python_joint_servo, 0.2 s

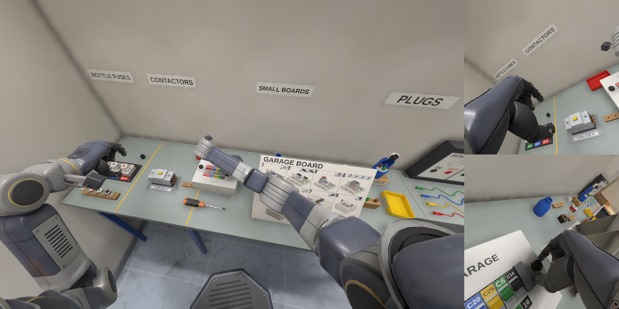R joints -10 54 -49 45 4 -109 118, 563 -89 97, 0 -4 -100, 15 -99 4, 10, tips 11 30 124, 16 65 125, 7 45 63, -10 43 56, -22 42 51. L joints 51 31 -24 127 39 -94 -6, 467 285 346, 38 -6 -92, -91 14 -39, 32, tips 15 -15 125, 15 -78 126, 7 -44 74, -10 -40 66, -22 -39 59. Torso joints 684. Base. Camera 113 -10 724, 66 -10 -74, -15 -99 0
right.servo_j([-0.176, 0.942, -0.848, 0.784, 0.067, -1.897, 2.065])
right.gripper.move(0.010)
right.move_thumb(0.011, 0.030, 0.124)
right.move_index(0.016, 0.065, 0.125)
right.move_middle(0.007, 0.045, 0.063)
right.move_ring(-0.010, 0.043, 0.056)
right.move_little(-0.022, 0.042, 0.051)
left.servo_j([0.882, 0.547, -0.411, 2.208, 0.687, -1.638, -0.111])
left.gripper.move(0.032)
left.move_thumb(0.015, -0.015, 0.125)
left.move_index(0.015, -0.078, 0.126)
left.move_middle(0.007, -0.044, 0.074)
left.move_ring(-0.010, -0.040, 0.066)
left.move_little(-0.022, -0.039, 0.059)
torso.move(0.684)
base.move(0.000, 0.000, 0.000)

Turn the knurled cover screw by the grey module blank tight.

right.servo_j([-0.042, 0.864, -0.988, 1.017, 0.040, -1.820, 1.854])
right.move_thumb(0.012, 0.030, 0.123)
right.move_index(0.016, 0.065, 0.124)
right.move_middle(0.007, 0.044, 0.064)
right.move_little(-0.021, 0.041, 0.051)
left.servo_j([0.881, 0.547, -0.411, 2.209, 0.686, -1.638, -0.110])
left.gripper.move(0.031)
left.move_thumb(0.015, -0.015, 0.124)
left.move_little(-0.021, -0.039, 0.059)
